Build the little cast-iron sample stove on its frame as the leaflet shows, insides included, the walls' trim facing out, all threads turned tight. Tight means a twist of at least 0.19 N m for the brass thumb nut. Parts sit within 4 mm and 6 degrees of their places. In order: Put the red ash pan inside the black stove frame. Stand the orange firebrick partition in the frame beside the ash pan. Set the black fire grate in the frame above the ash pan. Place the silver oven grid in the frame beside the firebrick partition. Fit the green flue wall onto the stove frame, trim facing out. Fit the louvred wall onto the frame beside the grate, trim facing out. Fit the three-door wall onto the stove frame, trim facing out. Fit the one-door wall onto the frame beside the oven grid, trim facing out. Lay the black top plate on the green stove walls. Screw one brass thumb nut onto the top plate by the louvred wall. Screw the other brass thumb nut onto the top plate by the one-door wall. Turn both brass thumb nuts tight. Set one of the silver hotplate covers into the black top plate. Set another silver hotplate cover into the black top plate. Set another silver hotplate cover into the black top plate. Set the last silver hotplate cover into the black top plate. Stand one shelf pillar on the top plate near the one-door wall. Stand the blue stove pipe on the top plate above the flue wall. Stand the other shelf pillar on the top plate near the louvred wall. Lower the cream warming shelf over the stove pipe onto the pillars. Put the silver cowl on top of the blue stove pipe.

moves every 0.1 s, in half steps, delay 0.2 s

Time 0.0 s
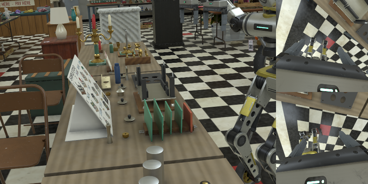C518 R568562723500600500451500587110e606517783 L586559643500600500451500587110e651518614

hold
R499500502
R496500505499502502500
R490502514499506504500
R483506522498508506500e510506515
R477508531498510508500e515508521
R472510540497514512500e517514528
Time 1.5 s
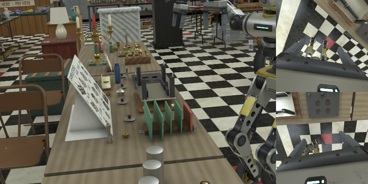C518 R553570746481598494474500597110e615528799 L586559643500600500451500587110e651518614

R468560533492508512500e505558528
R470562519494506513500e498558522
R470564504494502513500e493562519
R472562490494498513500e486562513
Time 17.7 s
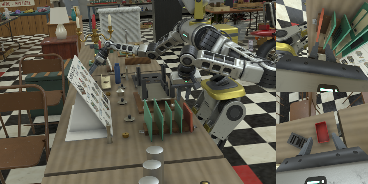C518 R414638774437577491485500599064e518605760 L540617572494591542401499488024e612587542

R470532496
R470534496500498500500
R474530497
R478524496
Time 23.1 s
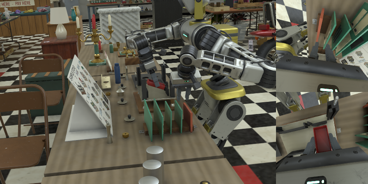C518 R517621636531595504511500401045e490578705 L540617572494591542401499488024e612587542

hold
hold
R499514502 L515518504
R501530502 L529538508501502498500
R501536502 L525550507e530514525
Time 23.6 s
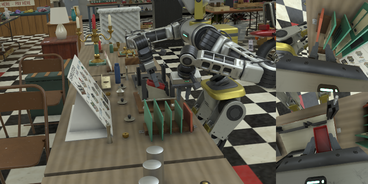C518 R517621636531595504511500401045e490578705 L540617572494591542401499488024e612587542

R499534502 L513554504e521512520
R500532500 L506552502e513508514
R500528500 L502546501
R500528500 L499528498
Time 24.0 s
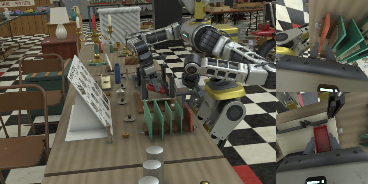C518 R517627636531595504511500401045e491581706 L545626573495590543401500489024e618590547

L499510498
hold
L498500499500500500476
hold
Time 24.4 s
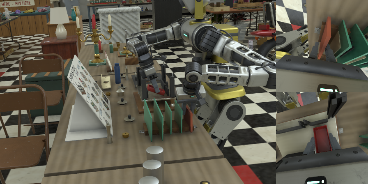C518 R517628636531595503511500401045e491581706 L545633573495590542401500489024e619590548

R500530500
hold
R500530500500500500510
R500530500500500500509
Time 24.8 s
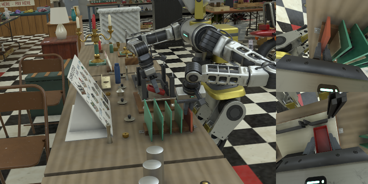C518 R517628636531595503511500401045e491582706 L545633573495590542401500489008e620590548

hold
hold
hold
hold
